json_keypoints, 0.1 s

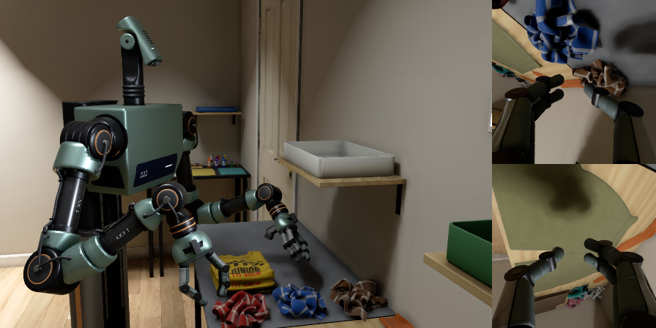R 441 -296 952, 42 0 -91, 64 71 30, 28, tips 0 -23 146, 12 22 147, -12 22 147. L 546 150 890, 61 -41 -68, 26 91 -32, 27, tips 0 23 146, 12 -22 147, -12 -22 147. Base. Camera 827 -1117 1413, -34 92 -18, 94 35 1
{"right": {"points": [390.6, -296.5, 1060.5, 425.8, -313.0, 944.5, 456.0, -279.1, 958.6], "thumb": [0.0, -22.8, 145.6], "index": [11.5, 22.2, 147.1], "middle": [-11.5, 21.6, 146.7]}, "left": {"points": [472.8, 198.4, 971.1, 552.1, 171.2, 882.1, 540.0, 127.9, 897.2], "thumb": [0.0, 22.8, 145.7], "index": [11.5, -21.7, 146.9], "middle": [-11.5, -22.0, 146.6]}, "base": [0.0, 0.0, 0.000]}

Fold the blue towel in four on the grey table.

{"right": {"points": [391.2, -296.6, 1060.2, 426.4, -313.2, 944.2, 456.6, -279.3, 958.3], "thumb": [0.0, -22.7, 145.5], "index": [11.5, 22.3, 147.0], "middle": [-11.5, 21.7, 146.6]}, "left": {"points": [480.9, 191.7, 969.5, 552.7, 166.7, 874.1, 546.1, 125.8, 890.1], "thumb": [0.0, 21.7, 145.7], "index": [11.5, -20.7, 146.9], "middle": [-11.5, -20.3, 146.6]}, "base": [-0.1, -0.1, 0.000]}
